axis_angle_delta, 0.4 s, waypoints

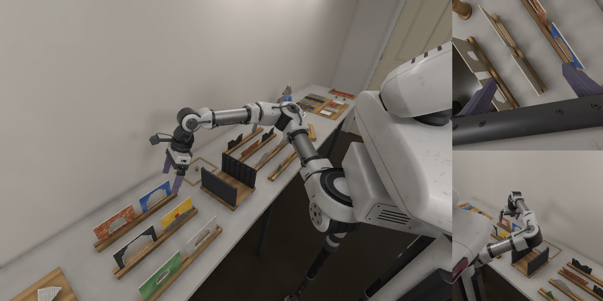R 755 -30 222, 24 34 -91, 67 -73 -10, 110. Base. Camera 444 440 753, 19 -78 -60, -96 -26 3

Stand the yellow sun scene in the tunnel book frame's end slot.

position: -0.2 2.3 -6.3; rotation: -0.09 -0.22 0.97 24.1
base: 0.0 0.0 0.0
